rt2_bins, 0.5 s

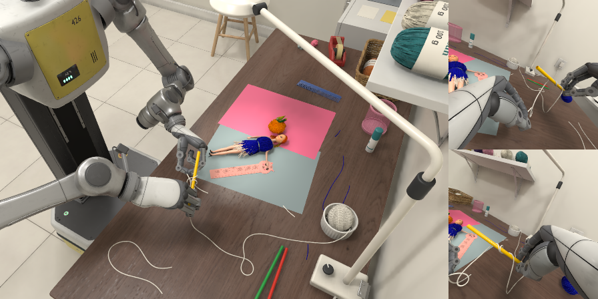R 620 -186 128, 24 34 -91, 92 23 33, 3, tips 17 41 134, 25 60 135, 6 61 135, -11 56 132. L 542 -75 63, 30 -81 -50, -94 -34 0, 0, tips 19 -46 122, 20 -56 122, 7 -48 68, -11 -47 60. Camera 904 -530 833, -31 58 -76, 88 48 0

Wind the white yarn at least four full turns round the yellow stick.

0 128 128 128 128 128 128 255 128 128 128 128 128 128 128 128 128 128 128 128 86 85 174 128 128 128 255 128 128 128 128 128 128 128 128 128 128 128 128
